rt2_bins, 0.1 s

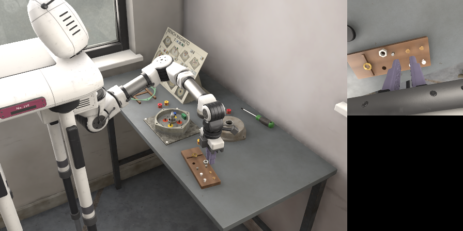R 574 -342 88, 0 1 -100, -20 -98 -1, 19. Base. Camera -118 -1211 1065, 42 70 -57, 85 -52 0

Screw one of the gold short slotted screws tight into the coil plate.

0 127 127 122 128 128 128 212 128 128 128
